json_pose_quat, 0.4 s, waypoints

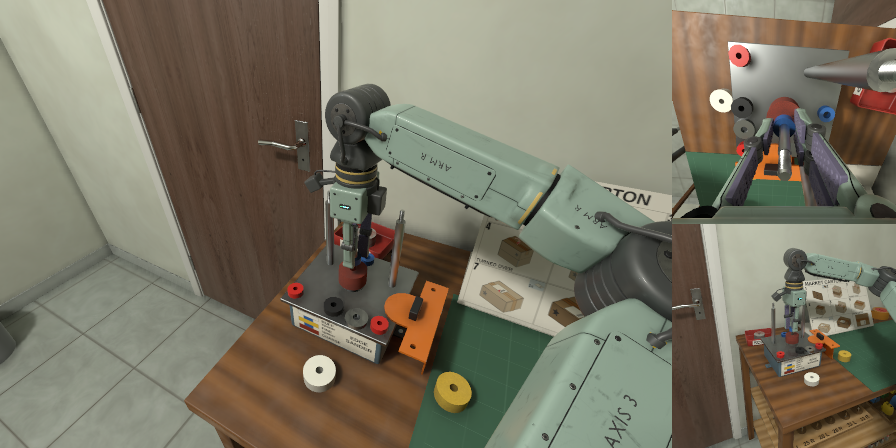R 659 167 167, 0 0 -100, 100 -4 0, 26. Base. Head 22 35. Camera 238 32 543, 76 30 -58, 37 -93 0
{"arm": {"position": [0.659, 0.167, 0.167], "rotation": [0.000, -0.720, -0.694, 0.003], "gripper": 0.026}, "base": [0.000, 0.000, 0.000], "head": [0.379, 0.618]}

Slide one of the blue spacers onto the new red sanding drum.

{"arm": {"position": [0.659, 0.167, 0.148], "rotation": [0.001, -0.723, -0.690, 0.002], "gripper": 0.023}, "head": [0.377, 0.618]}
